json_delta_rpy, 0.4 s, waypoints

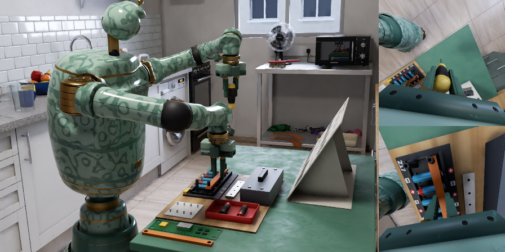R 445 14 44, 0 1 -100, 100 -8 -1, 17. L 430 310 274, -3 5 -100, 78 63 1, 29. Base. Camera 768 -1375 568, -28 93 -24, 96 28 -3

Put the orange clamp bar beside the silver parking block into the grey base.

{"right": {"position": {"x": 0.5, "y": 0.1, "z": -0.5}, "rotation": {"roll": 0.0, "pitch": 0.0, "yaw": 0.5}, "grip": 0.25}, "left": {"position": {"x": 0.1, "y": 0.1, "z": 0.1}, "grip": 0.17}, "base": {"forward": 0.1, "left": -0.1, "turn_left": 0.0}}
